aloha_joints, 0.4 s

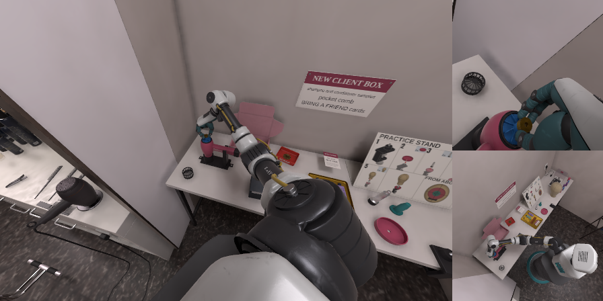R joints 39 35 72 58 -91 -49, 551 -416 207, 0 0 -100, 71 70 -1, 14, tips 15 32 124, 24 60 125, 6 62 125, -10 40 60, -21 40 55. Torso joints 455. Base. Head -45 47. Camera 49 -62 738, 48 -48 -73, -71 -71 0
[0.682, 0.606, 1.257, 1.015, -1.582, -0.857, 0.15, 0.015, 0.032, 0.124, 0.024, 0.060, 0.125, 0.006, 0.062, 0.125, -0.010, 0.040, 0.060, -0.021, 0.040, 0.055, 0.455, 0.000, 0.000, 0.000, -0.788, 0.817]

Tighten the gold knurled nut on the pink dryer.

[0.466, 0.516, 1.593, 0.468, -1.416, 0.073, 0.00, 0.018, 0.046, 0.120, 0.022, 0.052, 0.123, 0.006, 0.054, 0.122, -0.009, 0.041, 0.057, -0.021, 0.040, 0.052, 0.455, 0.000, 0.000, 0.000, -0.785, 0.814]
